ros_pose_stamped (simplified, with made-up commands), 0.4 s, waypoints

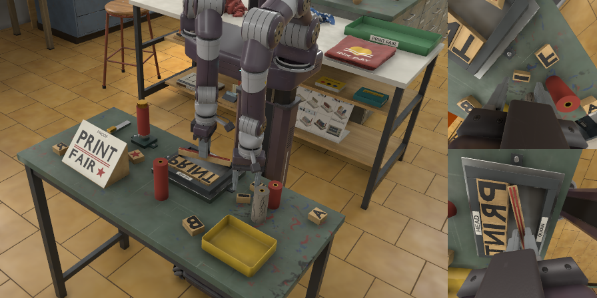R 278 17 74, -1 -1 -100, -95 -30 1, 13. L 326 215 64, 1 0 -100, -55 83 -1, 55. Base. Camera 1273 764 937, -69 -46 -56, -59 81 5
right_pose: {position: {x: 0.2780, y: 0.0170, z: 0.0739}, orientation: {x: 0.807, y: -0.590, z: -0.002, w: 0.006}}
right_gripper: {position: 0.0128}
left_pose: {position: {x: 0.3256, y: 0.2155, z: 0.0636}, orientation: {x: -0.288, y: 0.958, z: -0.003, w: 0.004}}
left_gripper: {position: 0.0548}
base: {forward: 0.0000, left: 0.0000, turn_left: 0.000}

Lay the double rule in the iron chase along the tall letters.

right_pose: {position: {x: 0.2821, y: 0.0175, z: 0.0539}, orientation: {x: 0.783, y: -0.622, z: -0.001, w: 0.004}}
right_gripper: {position: 0.0000}
left_pose: {position: {x: 0.3262, y: 0.2144, z: 0.0596}, orientation: {x: -0.288, y: 0.958, z: -0.003, w: 0.004}}
base: {forward: 0.0001, left: -0.0001, turn_left: 0.000}
